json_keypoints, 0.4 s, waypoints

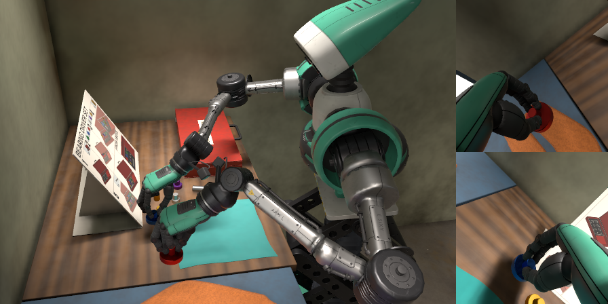R 541 120 73, 15 7 -99, 89 42 17, 9, tips 14 35 124, 23 58 125, 5 60 125, -10 43 56, -22 42 51. L 458 346 166, 17 3 -99, -97 -17 -17, 9, tips 14 -34 124, 23 -56 125, 5 -59 125, -10 -43 56, -22 -42 51. Base. Camera 337 1019 810, 1 -86 -51, -100 -2 3
{"right": {"points": [522.7, 111.4, 191.5, 527.6, 114.0, 70.8, 553.6, 126.3, 75.6], "thumb": [14.3, 35.0, 123.6], "index": [23.3, 58.1, 125.0], "middle": [5.4, 60.3, 124.6], "ring": [-9.9, 42.9, 56.1], "little": [-21.9, 42.0, 50.9]}, "left": {"points": [438.5, 341.9, 284.1, 444.4, 343.6, 163.4, 472.2, 348.5, 168.2], "thumb": [13.6, -33.8, 123.9], "index": [23.4, -55.6, 124.7], "middle": [5.1, -59.4, 125.0], "ring": [-10.0, -43.2, 55.9], "little": [-21.8, -41.8, 50.8]}, "base": [0.0, 0.0, 0.000]}

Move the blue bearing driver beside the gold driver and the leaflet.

{"right": {"points": [522.8, 120.3, 188.9, 532.0, 126.0, 69.0, 549.7, 134.6, 72.4], "thumb": [14.9, 51.0, 117.7], "index": [21.7, 50.1, 121.6], "middle": [5.4, 51.2, 120.6], "ring": [-10.1, 42.8, 56.0], "little": [-21.4, 41.6, 51.2]}, "left": {"points": [438.1, 341.2, 284.7, 448.3, 343.6, 164.7, 467.7, 347.0, 168.1], "thumb": [13.2, -50.7, 118.2], "index": [22.8, -52.8, 123.6], "middle": [5.1, -46.5, 118.5], "ring": [-9.9, -42.8, 55.9], "little": [-21.4, -41.8, 50.8]}, "base": [-0.1, 0.0, 0.000]}
